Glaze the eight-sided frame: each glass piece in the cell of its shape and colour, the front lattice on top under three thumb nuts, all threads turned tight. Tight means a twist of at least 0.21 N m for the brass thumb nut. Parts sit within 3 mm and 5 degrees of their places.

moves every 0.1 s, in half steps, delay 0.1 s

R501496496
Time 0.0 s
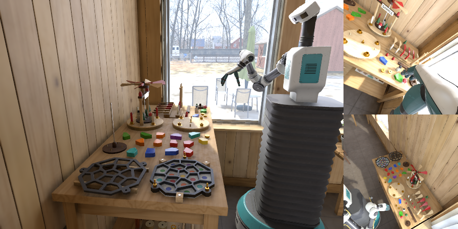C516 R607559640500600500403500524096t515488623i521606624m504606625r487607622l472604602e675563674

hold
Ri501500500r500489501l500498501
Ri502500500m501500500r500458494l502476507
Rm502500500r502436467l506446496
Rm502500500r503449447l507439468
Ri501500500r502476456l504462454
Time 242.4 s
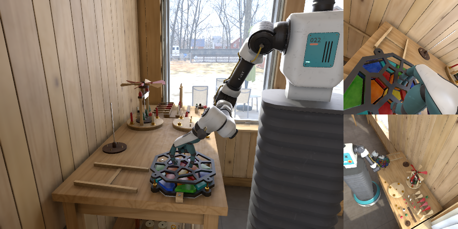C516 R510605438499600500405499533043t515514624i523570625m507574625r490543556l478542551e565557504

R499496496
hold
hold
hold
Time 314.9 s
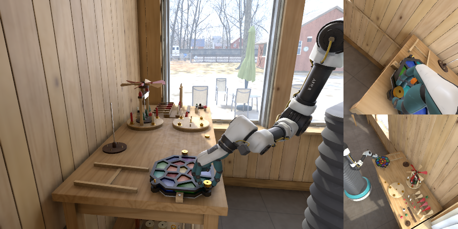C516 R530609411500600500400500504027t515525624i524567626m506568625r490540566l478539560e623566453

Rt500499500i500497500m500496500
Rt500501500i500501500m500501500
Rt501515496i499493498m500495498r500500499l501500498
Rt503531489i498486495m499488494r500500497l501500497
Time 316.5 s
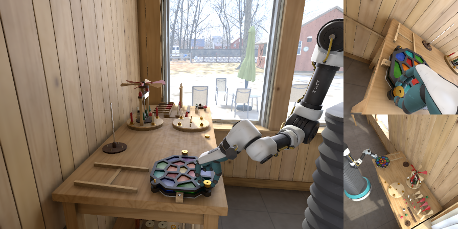C516 R530609411500600500416500554019t511529624i524562625m506564625r490541557l479541552e621570437

Rt508519495m500492497l500501499
Rt509520494i498492498m500490497r500501499
R502496500500500500500t510521493m500490496
Ri498491497r500501499
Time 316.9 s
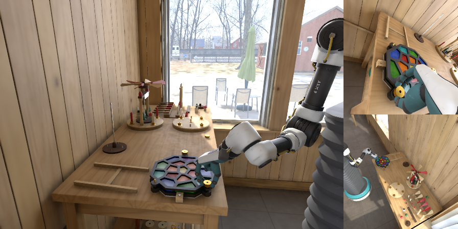C516 R530609411500600500420500560019t511529624i524561625m506564625r490542556l478542551e620570435

R502498500t510520494
R502498500500508500500t510519494i498492497m499491496
R502498500500546500500t510518494
R500498500500580500500t510518495
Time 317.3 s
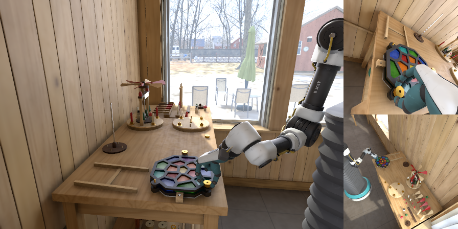C516 R530609411500600500425500566020t512528624i525562625m506564625r490543556l478542551e619570433

R500496498500570500500t510519494
R499496496500536500500t511521494i497490497
Rt506521494
Rt506522493i497489497m500490497
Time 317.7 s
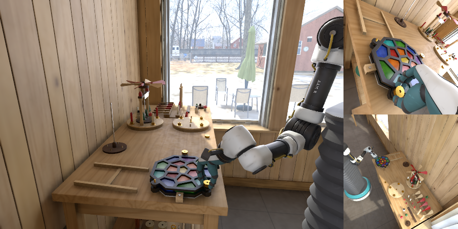C516 R530609411500600500449500586019t516529624i524562625m506564624r490543556l478542551e614569426

R502496500500502500500i498489496m500490496
hold
Rt506521493i498490496
hold
Rt506520494m500491497
hold
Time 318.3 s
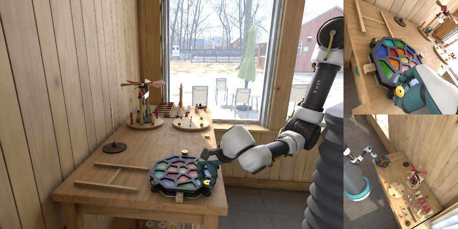C516 R530609411500600500449500586019t515529624i524562625m506564624r490543556l478542551e614569426

Rt506521493
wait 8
Rt503511497i499495498m500495498
Rt499500500i500499500m500499500
Rt500498500i500502500m500502500
Rt500496500i500504500m500504500
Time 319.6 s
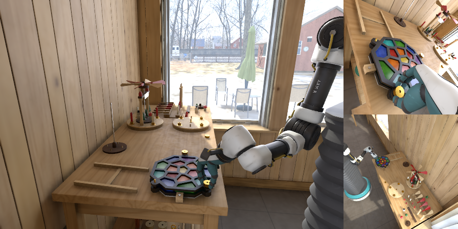C516 R530609411500600500449500586023t515526625i524563625m506565625r490543556l478542551e614569426

Rt501492500i500511500m500510500r500499502l500499501
R502494498t500492499i500511500r500497503l501497503
R502482498t500495500i500507500r500498506l501498505
R500470498500498500500r500499504
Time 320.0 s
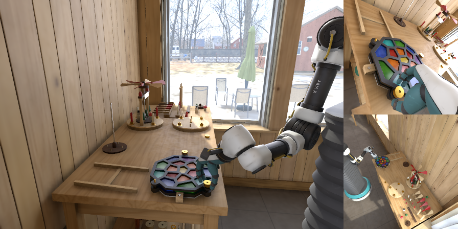C516 R530608411500600500450500586041t515519624i524574625m506574625r490540559l479539554e614569426

R498460502500488500500l500500502
R493460505500478500500t500501500r500500502l500501503
R490468508500468500500r500500502
R488478509500462500500r500500502
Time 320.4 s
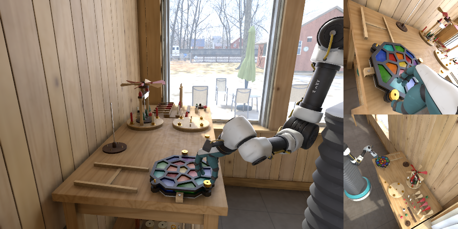C516 R529602412500600500442500581041t515519624i524574625m506575625r490540562l478540557e614569428

R487486511502460500500r500500502l500500501
R487490511500458500500r500500502
R487490511500458500500r500500502l500499501
R487490511500458500500
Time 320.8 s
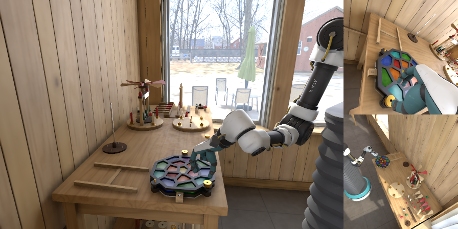C516 R526599415500600500420500561040t515519624i524574625m506575625r490540565l478540559e614568439

R487492511500460500500r500500501
R487492511500460500500l501500501
R487490511500460500500
R487490511500460500500
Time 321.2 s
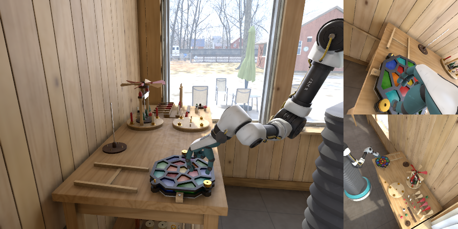C516 R523598417501600500409500540040t515519624i524574625m506575625r490540566l479539560e613566447

R485490511500458502500
R487492511500458500500
R487490511500458500500
R485490511498460500500
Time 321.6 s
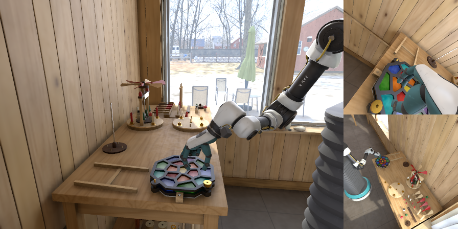C516 R520597420500600501401500511040t515519624i524574625m506575625r490540566l479539560e610560464

R485490511498460500500
R487490511500460500500
R488490509500460500500
R486490509500460500500
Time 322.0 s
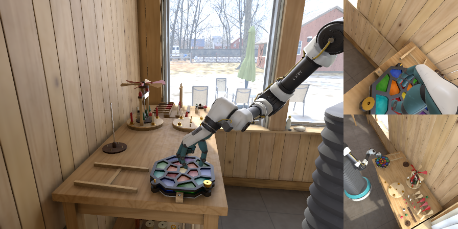C516 R518596422500600501401500488040t515519624i524574625m506575625r490540566l479539560e606552474

R485490511500460500500
R485490511500460502500
R485492511498460500500
R488492509500460500500
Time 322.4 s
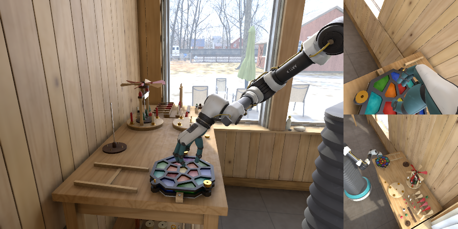C516 R515595424500600500407500462040t515519624i524574625m506575625r490540566l479539560e600540484

R490492508500466500500
R493494505500476500500
R496496501500488500500
R498496500500494500500
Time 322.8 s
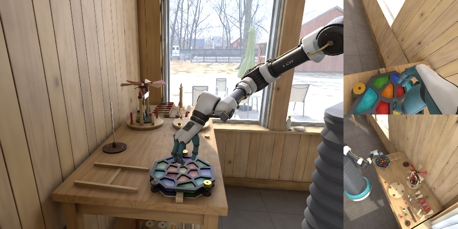C516 R513594426500600500417500444040t515519624i524574625m506575625r490540566l479539560e594530490

hold
hold
hold
B502501497
B508503487
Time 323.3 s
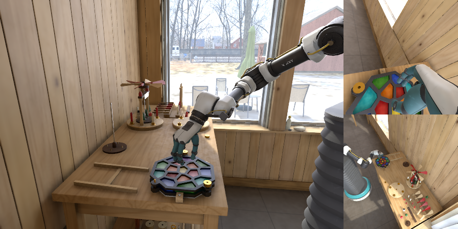C516 R513594426500600500418500443040t515519624i524574625m506575625r490540566l479539560e594528490

B516506472
B525509457
B532512444
B538514434
